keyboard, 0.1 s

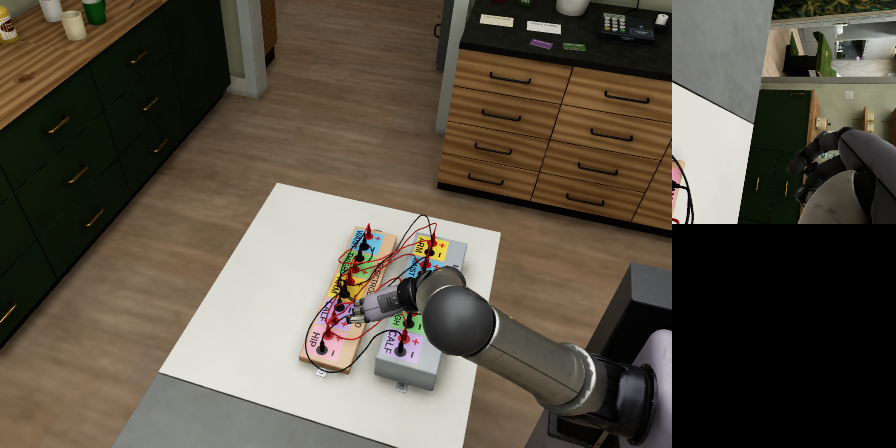R 65 948 719, -32 80 51, -90 -10 -41, 30, tips 13 10 92, 13 69 92, 6 36 62, -8 34 55. Base. Camera 1185, 0 69 72, 100 -1 0

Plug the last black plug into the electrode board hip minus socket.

> d3 r1 z5
